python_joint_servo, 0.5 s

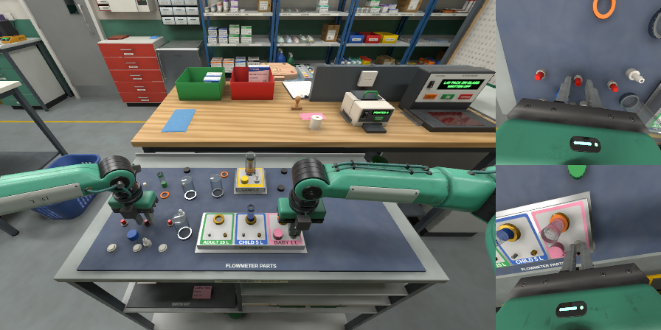R joints 80 41 -89 126 81 -90 85, 435 -132 67, -1 0 -100, -1 -100 0, 10. L joints 90 65 -105 118 -98 77 -126, 490 326 35, 1 1 -100, 0 -100 -1, 28. Torso joints 579. Base. Head 0 41. Camera 139 1 578, 75 0 -66, 0 -100 0
right.servo_j([1.392, 0.719, -1.560, 2.195, 1.407, -1.566, 1.485])
right.gripper.move(0.010)
left.servo_j([1.564, 1.131, -1.830, 2.062, -1.719, 1.336, -2.196])
left.gripper.move(0.028)
torso.move(0.579)
base.move(0.000, 0.000, 0.000)
head.move(0.001, 0.717)

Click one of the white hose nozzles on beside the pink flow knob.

right.servo_j([1.393, 0.720, -1.560, 2.196, 1.408, -1.568, 1.484])
right.gripper.move(0.034)
left.servo_j([1.563, 1.130, -1.830, 2.061, -1.717, 1.336, -2.196])
left.gripper.move(0.009)
